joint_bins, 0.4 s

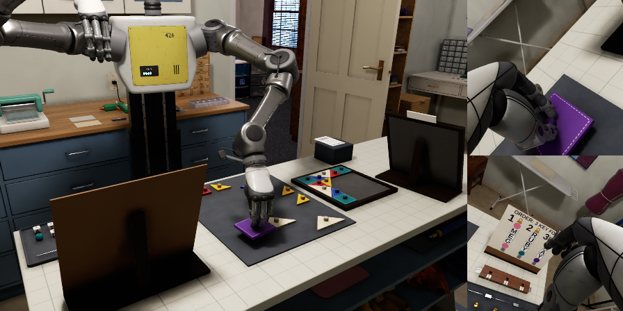R joints 73 72 -28 115 -102 102 -126, 531 -241 1318, 0 0 -100, 100 0 0, 104, tips 9 -10 133, 25 112 135, 7 113 135, -11 113 131. L joints 73 33 -103 76 39 -40 86, 775 92 882, 0 0 -100, -99 14 0, 7, tips 16 -37 135, 25 -61 136, 7 -59 135, -11 -44 65. Torso joints 825. Base. Camera 1603 -327 1423, -86 37 -35, 39 92 0

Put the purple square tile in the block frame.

127 128 128 128 128 127 128 255 128 128 128 128 128 128 128 128 128 128 128 128 115 172 133 173 104 106 158 0 127 126 127 128 129 128 127 128 127 128 127 126 129 128 128 128
